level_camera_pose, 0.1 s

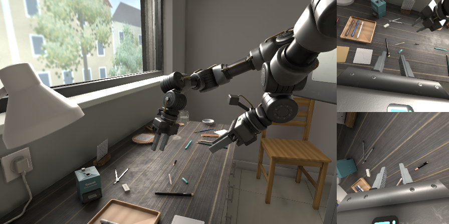R -45 371 803, -34 94 -10, 69 32 64, 36. L 141 264 584, -68 67 30, 40 -1 92, 36. Camera 461, 0 26 97, 100 1 0
R489593451466594490569532564036 L535566396432567530540499592036

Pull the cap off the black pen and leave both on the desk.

R491593440472596490559525577036 L532574398434571523532499595036
